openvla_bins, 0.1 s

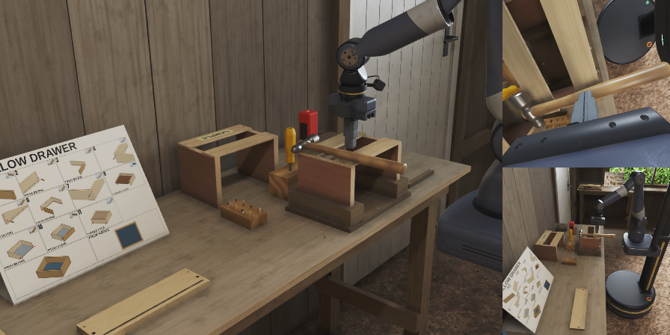R 249 -62 1533, 3 93 37, 72 24 -65, 0. Base. Camera 714, -3 -93 -36

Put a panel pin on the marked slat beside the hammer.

132 126 133 128 128 128 12 128 128 128
